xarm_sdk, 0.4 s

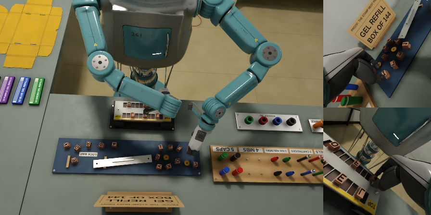R 363 77 81, -1 2 -100, -100 0 1, 6, tips 15 32 124, 15 60 126, 7 45 63. L 551 207 54, 0 0 -100, -93 36 0, 14, tips 15 -26 125, 15 -67 126, 6 -44 74. Base. Camera 860 -15 1017, -46 9 -89, 0 100 10
right.set_servo_cartesian([363.3, 77.4, 81.3, 179.2, 1.0, -90.0])
right.set_gripper_position(50)
right.move_thumb(15.5, 32.0, 124.1)
right.move_index(15.5, 60.4, 125.7)
right.move_middle(6.7, 44.9, 62.6)
left.set_servo_cartesian([550.8, 206.7, 53.7, -179.8, 0.0, -110.9])
left.set_gripper_position(125)
left.move_thumb(14.9, -26.4, 124.6)
left.move_index(15.5, -67.5, 125.6)
left.move_middle(6.1, -43.6, 74.4)
base.move(0.0, 0.0, 0.0)

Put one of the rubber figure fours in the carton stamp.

right.set_servo_cartesian([363.1, 77.4, 82.3, 179.1, 1.0, -90.0])
right.set_gripper_position(89)
right.move_thumb(15.4, 29.4, 124.2)
right.move_index(14.5, 64.0, 126.0)
right.move_middle(6.6, 45.0, 62.4)
left.set_servo_cartesian([550.4, 206.0, 29.0, -179.8, 0.0, -110.9])
left.set_gripper_position(63)
left.move_thumb(14.9, -32.4, 124.6)
left.move_index(15.5, -62.5, 125.6)
left.move_middle(5.7, -43.1, 74.1)
